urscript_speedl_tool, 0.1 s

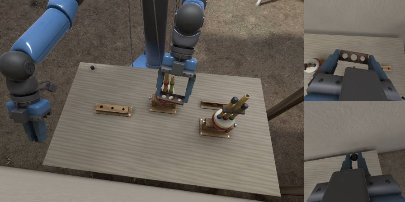R -364 534 139, -7 79 -61, -99 0 12, 19. L 58 500 264, -16 79 -60, -96 1 26, 81. Base. Camera 881, -1 90 44, 100 2 0

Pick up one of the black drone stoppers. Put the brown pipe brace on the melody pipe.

speedl(in_tool([0.000, 0.000, 0.000, 0.00, 0.00, 0.00]), a=5) # right
rq_move(255) # right
speedl(in_tool([-0.143, 0.068, -0.173, 0.17, 0.02, -0.21]), a=5) # left
rq_move(63) # left
set_base([0.000, 0.000, 0.00])
